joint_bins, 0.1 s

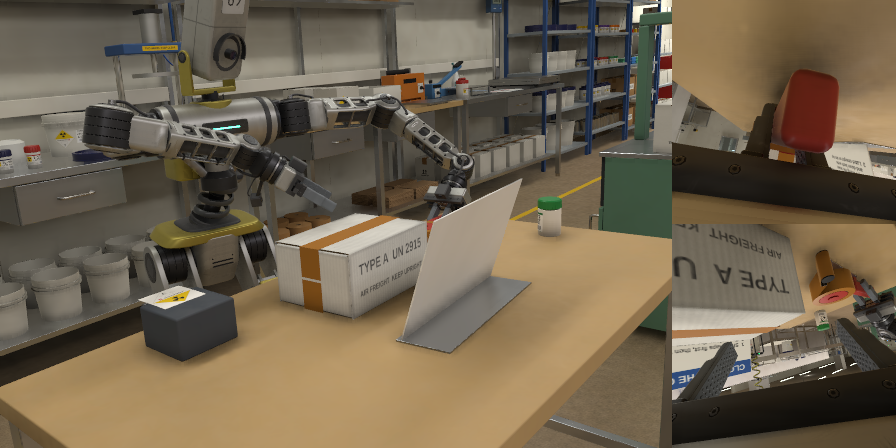R joints 100 24 -108 125 -144 39 71, 384 97 167, 40 72 -57, -87 49 0, 110. L joints 96 91 -130 78 -26 68 64, 337 451 22, 22 -73 -64, 96 29 0, 22. Torso joints 350. Base. Camera 1532 -648 455, -81 54 -24, 57 82 -7

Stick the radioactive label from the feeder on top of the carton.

128 128 128 128 128 128 128 255 128 128 128 128 127 128 129 130 128 128 128 128
